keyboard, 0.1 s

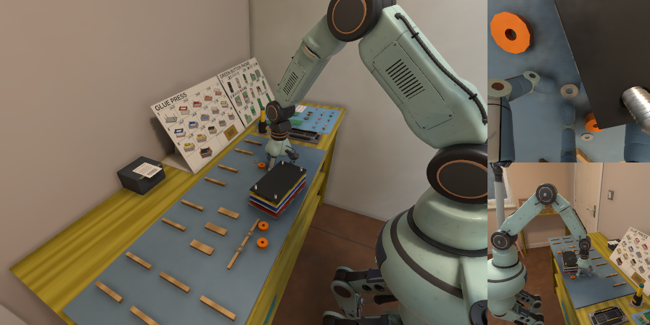R 104 564 735, -1 100 0, -100 -1 -3, 32, tips 0 -24 133, 20 12 132, -21 11 132. Base. Camera 575, -3 58 82, 100 5 0

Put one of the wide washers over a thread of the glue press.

> f1 x1
